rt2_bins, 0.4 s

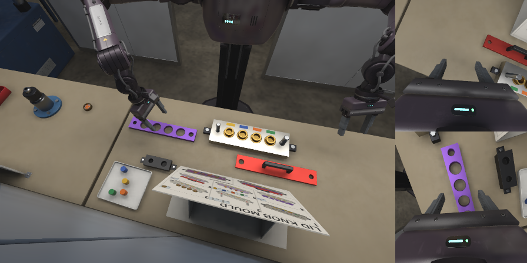R 444 -277 87, 9 35 -93, 97 -26 0, 81. L 421 433 143, 49 12 -87, 25 -97 0, 70. Base. Camera 825 -18 767, -45 -12 -88, -17 98 -4

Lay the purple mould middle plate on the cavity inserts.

0 129 137 117 125 129 160 66 128 128 128 128 128 128 94 128 128 128
